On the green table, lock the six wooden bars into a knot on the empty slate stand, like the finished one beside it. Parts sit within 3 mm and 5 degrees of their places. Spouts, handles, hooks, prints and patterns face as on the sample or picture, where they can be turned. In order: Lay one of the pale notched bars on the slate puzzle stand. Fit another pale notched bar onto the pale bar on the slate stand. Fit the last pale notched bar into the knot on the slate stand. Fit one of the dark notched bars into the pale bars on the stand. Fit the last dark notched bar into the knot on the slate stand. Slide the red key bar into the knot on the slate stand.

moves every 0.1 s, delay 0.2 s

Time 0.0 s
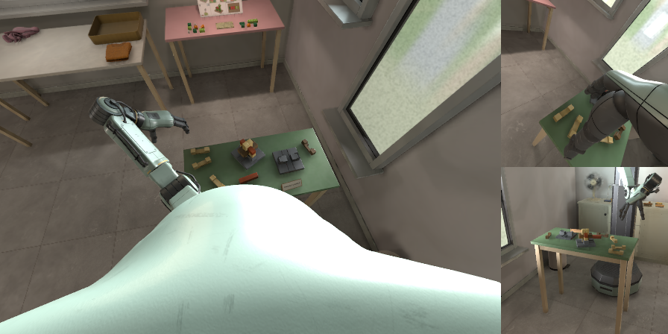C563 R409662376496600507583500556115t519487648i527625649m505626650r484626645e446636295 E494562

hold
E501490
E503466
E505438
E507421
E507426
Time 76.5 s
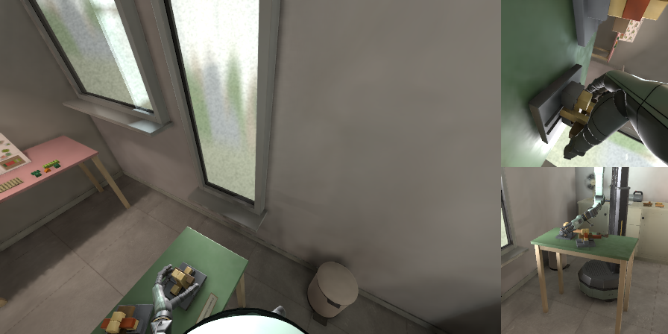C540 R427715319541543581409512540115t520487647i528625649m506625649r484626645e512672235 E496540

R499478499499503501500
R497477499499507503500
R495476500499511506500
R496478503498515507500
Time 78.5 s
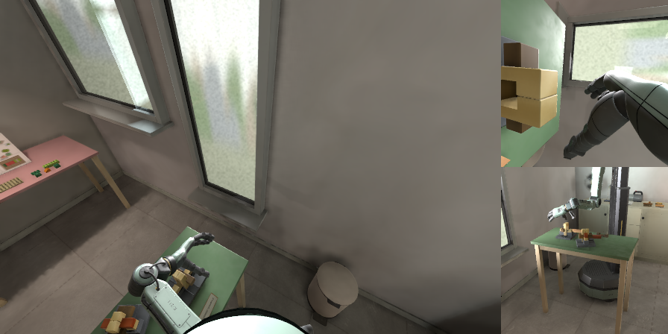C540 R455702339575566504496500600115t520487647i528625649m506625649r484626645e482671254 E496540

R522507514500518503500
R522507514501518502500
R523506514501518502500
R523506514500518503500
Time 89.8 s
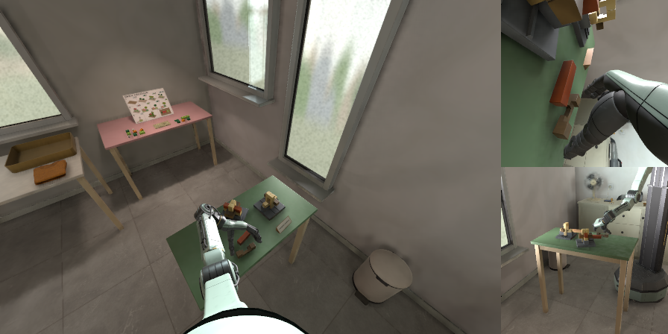C540 R492722359535573442588495547115t520487647i528625649m506625649r484626645e475651299 E496540

R500512500
R500507500
hold
hold
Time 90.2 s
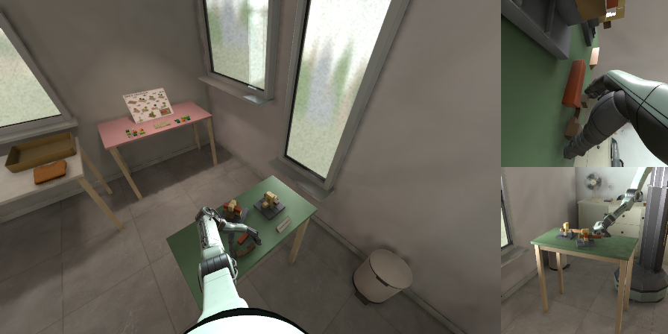C540 R492728359536573442588495547115t520487647i528625649m506625649r484626645e474649302 E496540

R500500500
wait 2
Rt500506501i499496501m500498500r500499500
Rt500509501i499491501m500495500r500496500
Rt500508501i500491501m500492500r500492500
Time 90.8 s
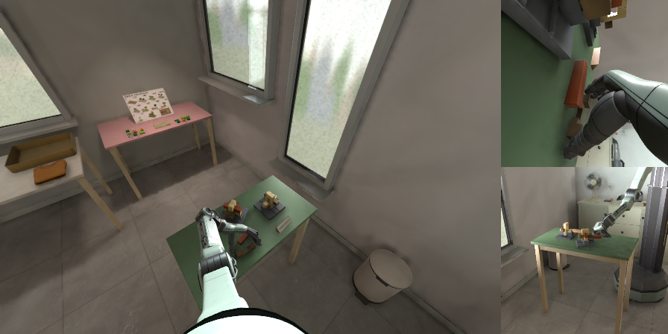C540 R492728359535573442588495547115t520489648i528624649m506625649r484626645e474649302 E496540

Rt499506500i500494500r500490500
Rt499504500i500496500m500494500r500495500
Rt500502500i500498500m500499500r500495500
Rt501507501i500495501m500498500r500495500
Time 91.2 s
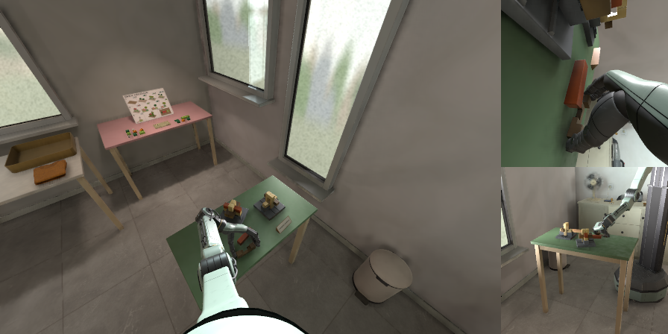C540 R492728359535573442588495547101t519497648i527616649m506617649r484616645e474649302 E496540

Rt501512502i500493502m500498501
Rt500515502i500492502m500497501
Rt500513501i500491501m500496500
Rt500513501i500489501m500495500r500498500
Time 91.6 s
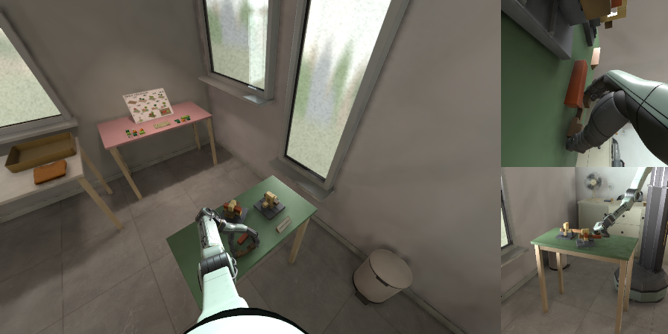C540 R492728359536573442588495547098t520499649i527616650m505617650r484611645e474649302 E496540

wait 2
Rm500506499r500506499
hold
Ri499490501m501506499r499506499
Rm501506499r499506499
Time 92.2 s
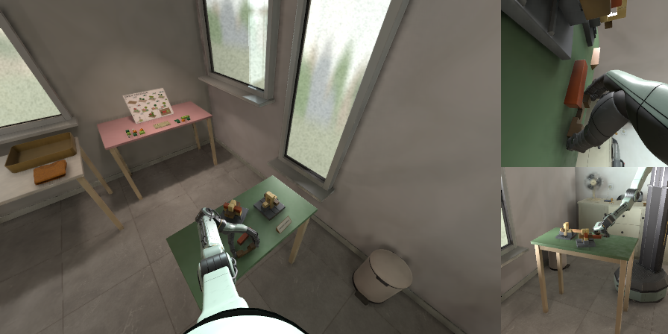C540 R492728359536573442588495547100t519499649i528615650m505620649r484614645e474649302 E496540

Rm500506499r499506499
Rm500506499r500506499
Rm500506499r500506499
Rm500506499r500506499
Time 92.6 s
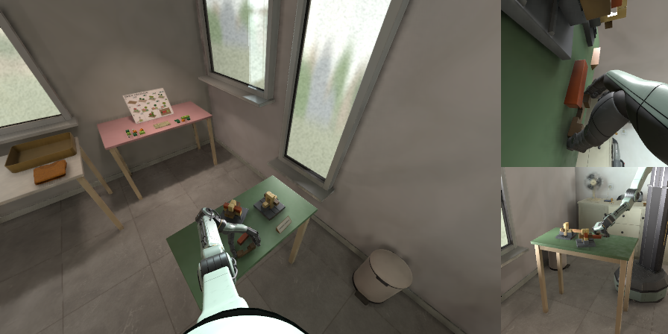C540 R492728359535573442588495547103t519499649i527616650m506628648r483621644e474649302 E496540

hold
hold
R500493500500500501500
R499487500499499502500
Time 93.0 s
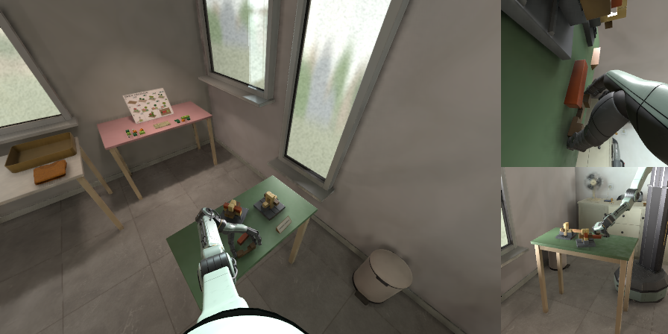C540 R492727359535573442588495547106t519500649i527616650m506633647r483627643e474649302 E496540

R497484500499496505500
R495483500499494508500
R493482498499492510500
R491480498499491511500
